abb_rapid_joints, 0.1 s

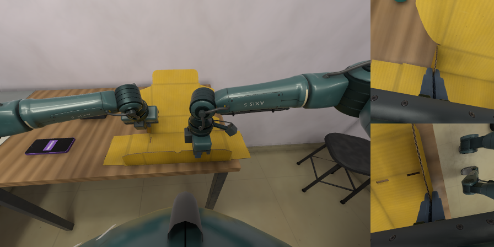R joints 94 22 -106 105 -90 75 -11, 403 -42 55, 0 0 -100, -100 -6 0, 3. L joints 81 40 -91 107 -125 77 -105, 526 148 73, 47 2 -88, 5 -100 1, 2. Torso joints 346. Base. Head 0 44. Camera 111 0 478, 72 0 -69, 0 -100 0
T_ROB_R: MoveAbsJ [94.2,22.2,-105.5,105.0,-89.8,75.3,-11.1], vmax, fine, tool0;
T_ROB_R: g_MoveTo 2.6;
T_ROB_L: MoveAbsJ [81.1,40.0,-91.0,107.2,-125.4,76.8,-105.2], vmax, fine, tool0;
T_ROB_L: g_MoveTo 2.2;
Set_torso [346.2];
Set_base [0.0,0.0,0.0];
Set_head [0.0,44.0];

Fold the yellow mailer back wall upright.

T_ROB_R: MoveAbsJ [94.0,22.1,-105.8,104.6,-90.0,75.2,-11.2], vmax, fine, tool0;
T_ROB_R: g_MoveTo 0.3;
T_ROB_L: MoveAbsJ [81.2,39.9,-91.0,107.1,-125.2,76.9,-105.3], vmax, fine, tool0;
T_ROB_L: g_MoveTo 3.0;
Set_base [0.1,0.0,0.0];
